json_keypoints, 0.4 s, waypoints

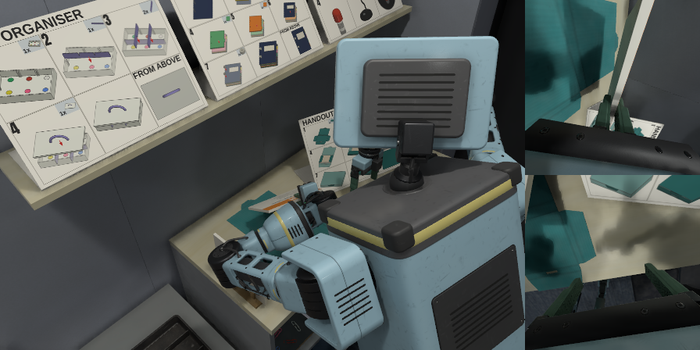R 427 -208 143, -2 6 -100, 24 -97 -6, 110. L 491 11 145, 83 -11 -54, 54 -7 84, 9. Base. Camera -329 574 1063, 68 -36 -63, -51 -86 -6
{"right": {"points": [429.5, -215.3, 262.7, 410.7, -145.2, 147.2, 442.5, -270.9, 138.8]}, "left": {"points": [390.5, 24.7, 210.2, 498.2, 10.5, 157.2, 482.9, 12.5, 133.2]}, "base": [0.0, 0.0, 0.000]}

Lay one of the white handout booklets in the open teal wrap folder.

{"right": {"points": [428.9, -214.3, 269.0, 411.8, -143.5, 153.6, 443.6, -269.3, 145.0]}, "left": {"points": [389.5, 26.9, 210.4, 495.2, 13.0, 154.5, 484.4, 14.4, 137.4]}, "base": [-0.4, 0.0, 0.000]}
